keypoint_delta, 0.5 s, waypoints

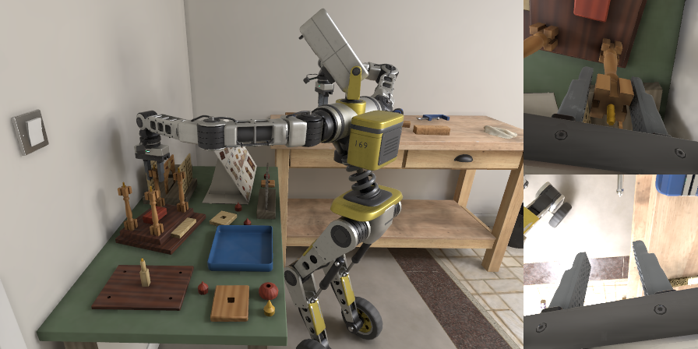R 294 324 1595, 1 100 0, -20 0 98, 46. L -385 471 1095, 0 100 0, -95 0 31, 38. Base. Camera 633, 0 39 92, 100 0 0

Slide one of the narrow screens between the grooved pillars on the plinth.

R500500500500500500499500500 L500485501492500501508500495 B500500500
